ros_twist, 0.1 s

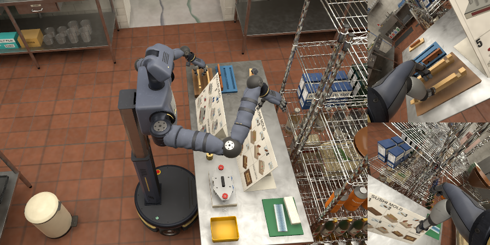R 607 -85 488, 0 0 -100, 100 0 0, 96, tips 15 -12 123, 21 106 124, 4 106 125, -13 107 122, -28 104 102. L 294 560 112, -4 -3 -100, -100 1 3, 25, tips 15 -27 124, 23 -67 125, 5 -67 125, -10 -40 66, -21 -39 60. Base. Camera 196 -1121 1758, -2 61 -79, 100 -4 -5

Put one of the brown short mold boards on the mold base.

right_twist: {linear: {x: 0.000, y: 0.000, z: 0.000}, angular: {x: 0.00, y: 0.00, z: 0.00}}
right_gripper: {position: 0.096}
right_thumb: {thumb_x: 0.000, thumb_y: 0.000, thumb_z: 0.000}
right_index: {index_x: 0.000, index_y: 0.000, index_z: 0.000}
right_middle: {middle_x: 0.000, middle_y: 0.000, middle_z: 0.000}
right_ring: {ring_x: 0.000, ring_y: 0.000, ring_z: 0.000}
right_little: {little_x: 0.000, little_y: 0.000, little_z: 0.000}
left_twist: {linear: {x: 0.201, y: -0.038, z: 0.046}, angular: {x: 0.10, y: -0.01, z: 0.08}}
left_gripper: {position: 0.025}
left_thumb: {thumb_x: 0.000, thumb_y: 0.000, thumb_z: 0.000}
left_index: {index_x: 0.000, index_y: 0.000, index_z: 0.000}
left_middle: {middle_x: 0.000, middle_y: 0.000, middle_z: 0.000}
left_ring: {ring_x: 0.000, ring_y: 0.000, ring_z: 0.000}
left_little: {little_x: 0.000, little_y: 0.000, little_z: 0.000}
cmd_vel: {linear: {x: 0.000, y: 0.000}, angular: {z: 0.00}}
